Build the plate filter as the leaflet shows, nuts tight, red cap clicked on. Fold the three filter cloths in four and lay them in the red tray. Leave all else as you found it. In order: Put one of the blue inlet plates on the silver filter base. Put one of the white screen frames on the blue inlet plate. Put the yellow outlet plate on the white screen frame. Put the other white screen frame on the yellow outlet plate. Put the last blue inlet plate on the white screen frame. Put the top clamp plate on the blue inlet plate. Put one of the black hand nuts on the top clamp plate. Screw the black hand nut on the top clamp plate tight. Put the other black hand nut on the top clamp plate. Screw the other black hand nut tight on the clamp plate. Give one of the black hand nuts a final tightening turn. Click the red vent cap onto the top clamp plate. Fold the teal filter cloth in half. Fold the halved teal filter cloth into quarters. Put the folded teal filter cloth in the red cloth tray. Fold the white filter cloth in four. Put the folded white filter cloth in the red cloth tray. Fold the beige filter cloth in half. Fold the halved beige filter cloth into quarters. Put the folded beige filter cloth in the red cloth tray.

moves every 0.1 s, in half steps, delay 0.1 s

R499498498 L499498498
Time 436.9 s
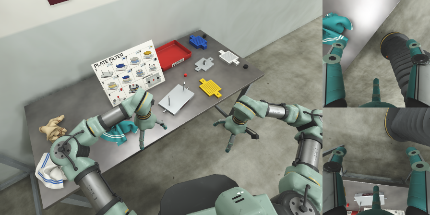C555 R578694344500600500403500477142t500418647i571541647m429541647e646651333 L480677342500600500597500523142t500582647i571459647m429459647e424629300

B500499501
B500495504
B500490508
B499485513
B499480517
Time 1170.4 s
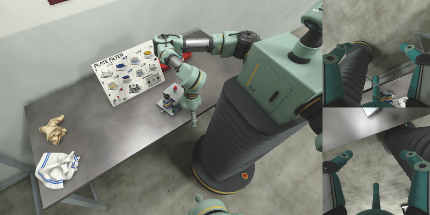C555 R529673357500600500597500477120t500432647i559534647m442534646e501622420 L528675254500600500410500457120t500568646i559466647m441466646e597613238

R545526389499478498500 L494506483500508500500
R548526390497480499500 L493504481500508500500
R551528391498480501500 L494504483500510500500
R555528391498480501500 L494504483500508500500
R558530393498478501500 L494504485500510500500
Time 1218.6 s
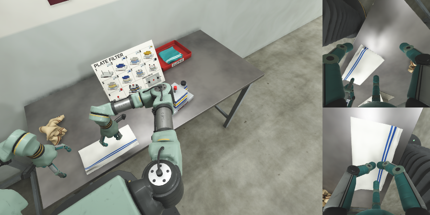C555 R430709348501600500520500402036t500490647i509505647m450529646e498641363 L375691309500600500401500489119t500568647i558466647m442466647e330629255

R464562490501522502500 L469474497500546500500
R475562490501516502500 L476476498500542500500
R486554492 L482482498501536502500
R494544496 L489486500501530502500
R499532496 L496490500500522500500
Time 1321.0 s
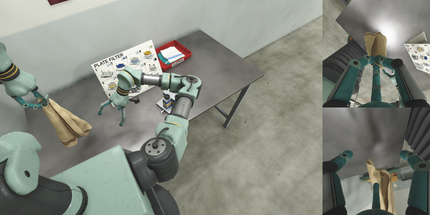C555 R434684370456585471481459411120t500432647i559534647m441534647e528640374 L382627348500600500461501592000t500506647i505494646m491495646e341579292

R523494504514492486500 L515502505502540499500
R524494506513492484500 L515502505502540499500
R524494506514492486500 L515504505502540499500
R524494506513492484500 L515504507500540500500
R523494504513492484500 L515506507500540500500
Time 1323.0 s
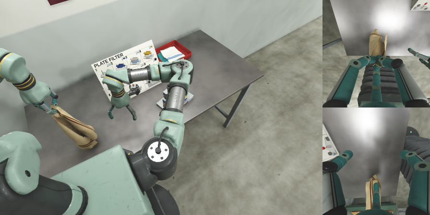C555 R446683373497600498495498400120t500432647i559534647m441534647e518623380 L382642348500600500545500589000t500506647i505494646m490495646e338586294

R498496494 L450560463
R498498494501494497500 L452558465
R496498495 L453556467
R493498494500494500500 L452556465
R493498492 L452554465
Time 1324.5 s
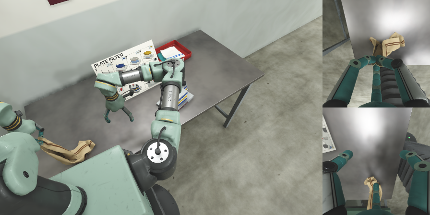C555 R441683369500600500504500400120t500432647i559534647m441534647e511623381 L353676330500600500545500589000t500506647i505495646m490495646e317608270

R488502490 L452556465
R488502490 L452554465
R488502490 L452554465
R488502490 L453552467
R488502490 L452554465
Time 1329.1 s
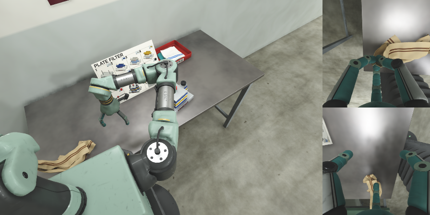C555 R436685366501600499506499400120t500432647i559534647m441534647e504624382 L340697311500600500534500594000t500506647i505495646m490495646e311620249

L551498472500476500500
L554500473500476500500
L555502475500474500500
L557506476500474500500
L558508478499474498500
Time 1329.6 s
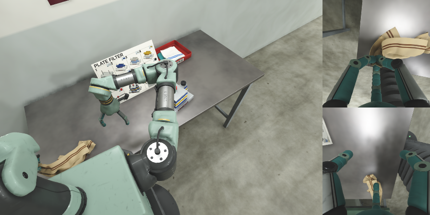C555 R436685366501600499506499400120t500432647i559534647m441534647e504624382 L349697306500600500518500598000t500506647i505495646m490495646e311622249

L557508481499474498500
L556510485499474498500
L555512488500474500500m537521465
L554516490500474500500
L552520491500476500500
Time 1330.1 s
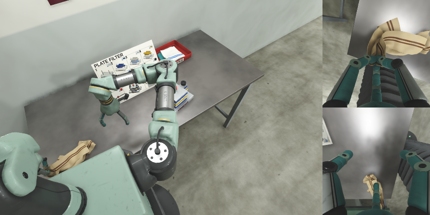C555 R436685366501600499506499400120t500432647i559534647m441534647e504624382 L360699303501600500500500600000t500506647i505495646m490495646e312626254

L550524492500474500500
L551528493500476500500
L545528496500476500500
L542526497500480500500
L532520499500484500500
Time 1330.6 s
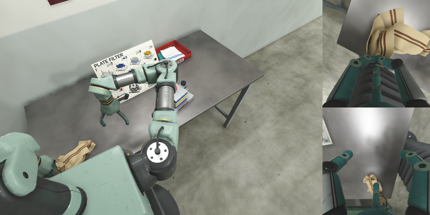C555 R436685366501600499506499400120t500432647i559534647m441534647e504624382 L369705302501600500484500599000t500506647i505496646m490495646e314632261

L525516497500488500500
L515508499
hold
L504500499
hold
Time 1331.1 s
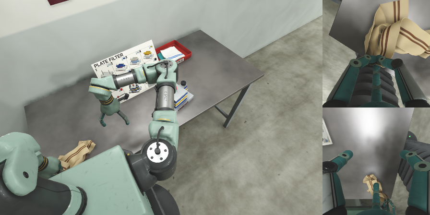C555 R436685366501600499506499400120t500432647i559534647m441534647e504624382 L373707302501600500477500597000t500506647i505496646m490495646e315635264

hold
hold
hold
L501498497
hold
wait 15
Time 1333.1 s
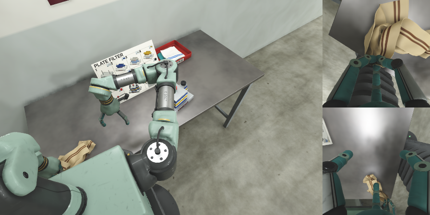C555 R436685366501600499506499400120t500432647i559534647m441534647e504624382 L373708302501600500477500597000t500506647i505496646m490495646e315635264

hold
hold
hold
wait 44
L510500503501498502500
L520502507501494502500
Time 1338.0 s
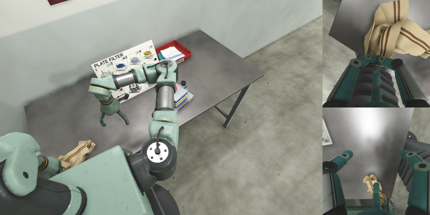C555 R436685366501600499506499400120t500432647i559534647m441534647e504624382 L373708302501600500477500597000t500506647i505497645m490495646e315635264

L534506515501492502500
L545510522501488502500
L552520523501486502500
L555528522501484502500
L549534518501484502500
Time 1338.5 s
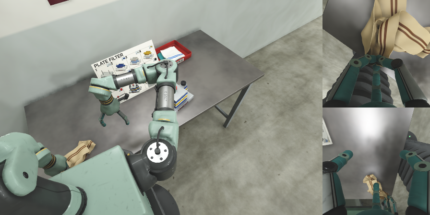C555 R436685366501600499506499400120t500432647i559534647m441534647e504624382 L381711306500600500470500595000t500506647i505497645m490495646e320640274

L541536512500486500500
L529534508500488500500
L521528505500490500500
L511518502
hold
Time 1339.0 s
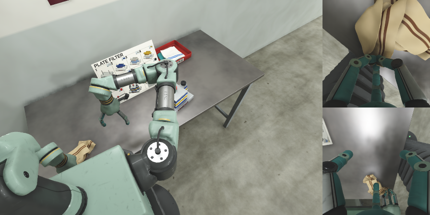C555 R436685366501600499506499400120t500432647i559534647m441534647e504624382 L387717308499600500462500593000t500506647i505497645m491495646e324647279

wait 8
Lt500472479i470518470m534520469
Lt500492491i488507488m516509487
Lt500519499i515491500m489494499
Lt500525500i527484502m477486501
Lt500533502i531481503m474484502
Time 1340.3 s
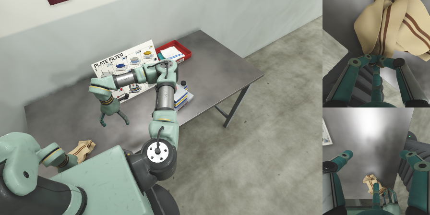C555 R436685366501600499506499400120t500432647i559534647m441534647e504624382 L387718308499600500462500592002t500509644i506498643m490495644e325647279

Lt500520501i520488502m482489502
Lt500508500i508495500m493496500
Li501499500
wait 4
L504492499
L507480497
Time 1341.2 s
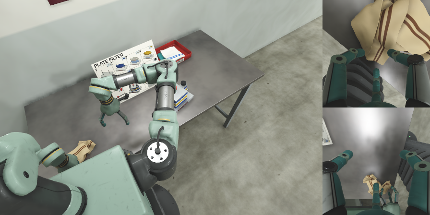C555 R436685366501600499506499400120t500432647i559534647m441534647e504624382 L387718308499600500462500592061t500538646i534481646m467481647e325647279

L509462496
L507444497
L498426501e488448509
L482412505e482432498
L465412509
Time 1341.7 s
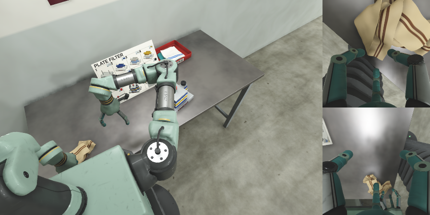C555 R436685366501600499506499400120t500432647i559534647m441534647e504624382 L388711308499600500462500592061t500538646i534481646m467481647e324643281

L450428515
L439450519
L426470526
L420480531
L418486531
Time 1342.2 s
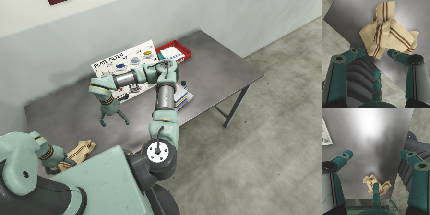C555 R436685366501600499506499400120t500432647i559534647m441534647e504624382 L377698312499600500462500592061t500538646i534481646m467481647e318630273

L426490530
L439494525
L456496519
hold
hold
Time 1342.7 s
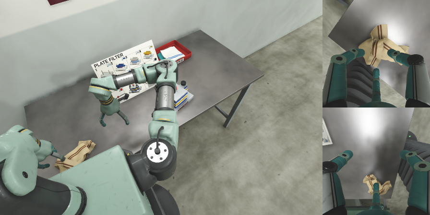C555 R436685366501600499506499400120t500432647i559534647m441534647e504624382 L364696318500600500462500592061t500538646i534481646m467481647e316628267

hold
hold
L491504504t500497500i497502500m503502500
L479512512t500495500i496502500m504502500
L460526524i496502500m504502500
L446534533t500496500i496502500m504502500
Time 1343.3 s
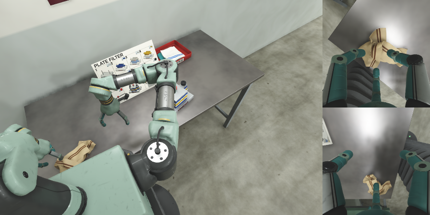C555 R436685366501600499506499400120t500432647i559534647m441534647e504624382 L361698319499600500462500592055t500535646i531482646m469482647e316628267

L439538536t500496500i496502500m504502500
L439538536t500500501i500501500m501500500
L449532530t500492498i490506497m510506497
L462524523t500499500i498501500m501501500
L478512515t500492497i491505497m509505497
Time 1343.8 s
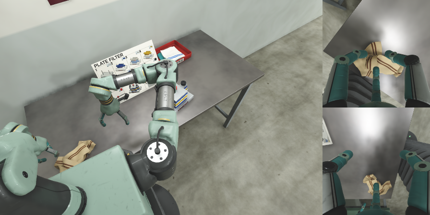C555 R436685366501600499506499400120t500432647i559534647m441534647e504624382 L350705326500600499462500592041t500529646i525486645m476486645e316631266

Lt500502501i503498501m497498501
L498500501
hold
Li502499501
Lt500501500
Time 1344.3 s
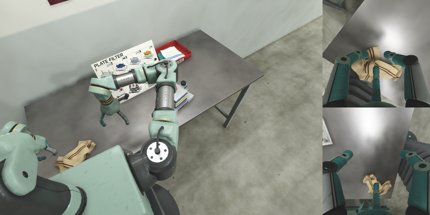C555 R436685366501600499506499400120t500432647i559534647m441534647e504624382 L348706327499600500462500592044t500530646i526485646m474485646e316632267

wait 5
R493500488501496502500t500509500i493496500m506497500
R483502472501492502500t500514500i490494500m510495500 L502498499
R469506452501484502500i490494500m510495500 L502498499500498500500
R458510435500478500500i490494500m509494500 L500500500502496499500
R448516419500472500500i490494500m510494500 L500502500
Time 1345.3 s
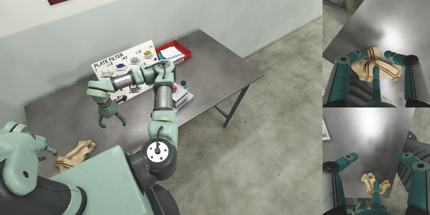C555 R432686360500600500512500401095t500446647i548528647m451529647e499625382 L348707327499600500461500592044t500530646i526485646m474485646e316632267

R441522411500468500500t500502500i490494500m510494500 L500502500502496499500
R438526406500466500500t500505500i490494500m510494500 L502504499500496500500
R438530406501464502500t500508500i490494500m510494500 L502504499500494500500
R438534406501464502500t500509500i490494500m510494500 L502506499500494500500
R439536408501464502500t500511500i490494500m511494500 L502506499500494500500
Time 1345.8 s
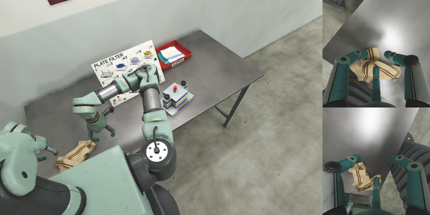C555 R420692343500600500534500406067t500453647i533519647m466520647e480629380 L347708328500600500458500591044t500530646i526485646m474485646e316633266

R440538409500464500500t500512500i495498500m505497500 L504506499
R442542411500464500500t500513500i495498500m505497500 L504508500
R444546414501462502500t500504499i494497499m506497499 L504510500500498500500
R446552414501460502500t500513495i481489492m520488492 L504512500
R447556417501460502500t500506498i495497498m506497498 L504512500
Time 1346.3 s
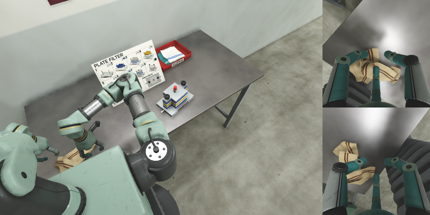C555 R408700326500600500556500417040t500468646i522513645m478513646e460635372 L348710328500600500456500590044t500530646i526485646m474485646e316634267

R448560419500460500500t500514496i488493494m513493494 L504514500
R453558426498464501500t500497503i510506504m490506504 L504514500
R459554437498468501500 L504512499
R470544449499474503500 L504510499
R478532464501480502500 L504506499
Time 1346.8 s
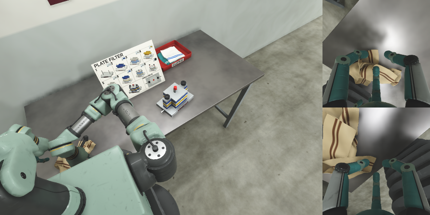C555 R399712312500600500574500433041t500471647i524514646m476514646e446642363 L348713328500600500456500590044t500530646i526485646m474485646e317636267

R490520478t500499500
R496508489
hold
hold
L504498499
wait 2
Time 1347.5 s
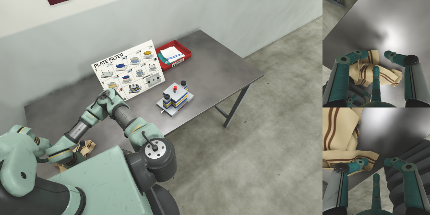C555 R397715309499600500578501437044t500470647i526515646m474515647e443644360 L348714328500600500456500590044t500530646i526485646m474485646e317637267

hold
L504496500
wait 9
R502502499 L498500494
R501506497500498500500 L490504491500498500500
R499512496500496500500 L482512486
